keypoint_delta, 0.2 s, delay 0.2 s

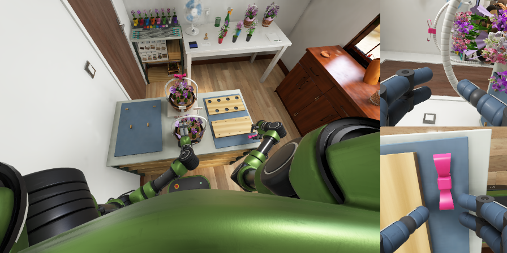R 469 869 374, -3 100 1, 16 2 -99, 31, tips 0 -25 145, 12 24 146, -12 24 147. L -46 664 346, -18 0 98, -2 100 -1, 27, tips 0 24 146, 12 -20 146, -12 -21 146. Base. Camera 963, 0 89 45, 100 0 0

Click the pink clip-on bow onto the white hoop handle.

R514509499506501503506500494t500500500i500500500m500500500 L408523515437511478442502484t500500500i500497501m500497501 B500500500
